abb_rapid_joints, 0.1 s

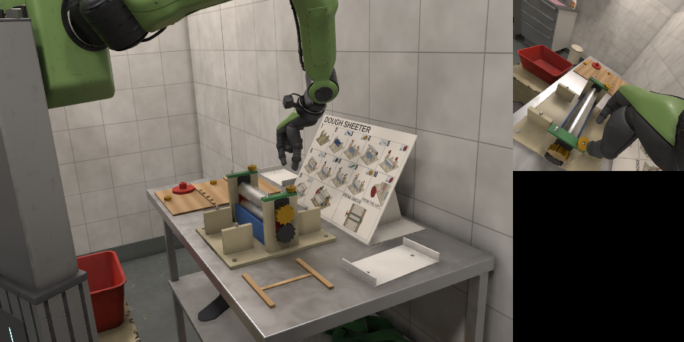R joints -52 119 105 25 70, 400 -324 231, -7 4 -100, 47 88 0, 20, tips 15 22 125, 15 72 126, 6 43 74, -10 40 66. Torso joints 899. Base. Camera -514 -911 533, 77 58 -28, 58 -81 -6
MoveAbsJ [-52.1,118.7,104.5,25.3,69.6], vmax, fine, tool0;
g_MoveTo 20.4;
Set_thumb [14.6,22.0,124.6];
Set_index [15.0,71.6,125.6];
Set_middle [6.5,43.3,74.3];
Set_ring [-9.8,40.3,66.1];
Set_torso [899.3];
Set_base [0.0,0.0,0.0];

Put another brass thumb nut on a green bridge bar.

MoveAbsJ [-52.1,118.9,104.5,25.3,69.7], vmax, fine, tool0;
g_MoveTo 20.6;
Set_thumb [14.8,22.1,124.6];
Set_index [15.5,70.6,125.6];
Set_middle [6.2,43.6,74.7];
Set_ring [-9.8,40.6,65.7];
Set_base [0.0,0.0,0.2];
